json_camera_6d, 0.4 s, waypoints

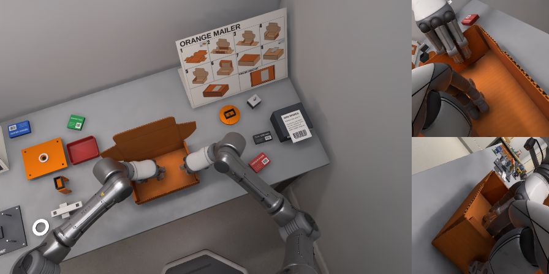R -48 111 1314, -20 15 97, -92 32 -24, 3, tips 17 41 131, 25 60 134, 5 60 133, -11 48 61. L -202 155 1319, 0 31 95, -94 33 -11, 32, tips 15 -27 134, 26 -75 135, 7 -74 135, -11 -44 72. Base. Camera 2099, 0 -32 -95
{"right": {"position": [-0.048, 0.111, 1.314], "rotation": [0.346, 0.935, -0.073, -0.917, 0.321, -0.235], "gripper": 0.003, "thumb": [0.017, 0.041, 0.131], "index": [0.025, 0.060, 0.134], "middle": [0.005, 0.060, 0.133], "ring": [-0.011, 0.048, 0.061]}, "left": {"position": [-0.202, 0.155, 1.319], "rotation": [0.348, 0.890, -0.293, -0.937, 0.331, -0.109], "gripper": 0.032, "thumb": [0.015, -0.027, 0.134], "index": [0.026, -0.075, 0.135], "middle": [0.007, -0.074, 0.135], "ring": [-0.011, -0.044, 0.072]}, "base": [0.000, 0.000, 0.000]}

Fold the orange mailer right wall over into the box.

{"right": {"position": [-0.046, 0.119, 1.337], "rotation": [0.338, 0.936, -0.097, -0.920, 0.307, -0.243], "gripper": 0.000, "thumb": [0.018, 0.058, 0.125], "index": [0.024, 0.053, 0.131], "middle": [0.006, 0.054, 0.130], "ring": [-0.011, 0.046, 0.061]}, "left": {"position": [-0.203, 0.158, 1.324], "rotation": [0.348, 0.889, -0.298, -0.938, 0.329, -0.113], "gripper": 0.036, "thumb": [0.014, -0.022, 0.135], "index": [0.026, -0.074, 0.135], "middle": [0.007, -0.074, 0.135], "ring": [-0.011, -0.044, 0.072]}, "base": [0.000, 0.000, 0.000]}
